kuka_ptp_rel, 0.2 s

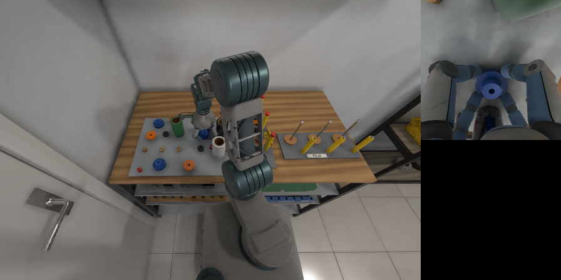R joints -25 -1 18 120 0 42 61, 513 213 27, 0 0 -100, 81 -59 0, 53, tips 0 -34 158, 36 0 158, 0 38 158, -36 0 158. Torso joints 546. Base. Head 2 55. Camera 12 166 687, 57 2 -82, 3 -100 0

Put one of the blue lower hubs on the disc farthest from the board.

PTP_REL {A1 0.02, A2 0.00, A3 -0.28, A4 -0.06, A5 0.00, A6 0.34, A7 -0.02}
GRIP(35.5)
SET_thumb({thumb_x 0.0, thumb_y 7.7, thumb_z -3.0})
SET_index({index_x -11.2, index_y 0.0, index_z -4.5})
SET_middle({middle_x 0.0, middle_y -11.1, middle_z -4.9})
SET_ring({ring_x 11.2, ring_y 0.0, ring_z -5.1})
